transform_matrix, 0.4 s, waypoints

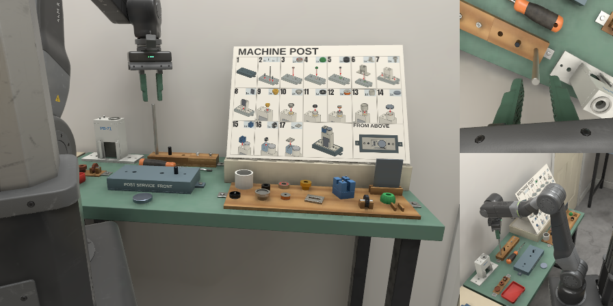R 444 -272 194, 0 0 -100, 2 100 0, 28. Camera -490 -96 303, 88 -39 -28, -40 -91 -1
matrix: -1.000 0.025 -0.001 0.444 0.025 1.000 -0.001 -0.272 0.001 -0.001 -1.000 0.194; gripper: 0.028

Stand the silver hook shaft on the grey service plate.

matrix: -1.000 0.025 0.001 0.444 0.025 1.000 -0.002 -0.273 -0.001 -0.002 -1.000 0.148
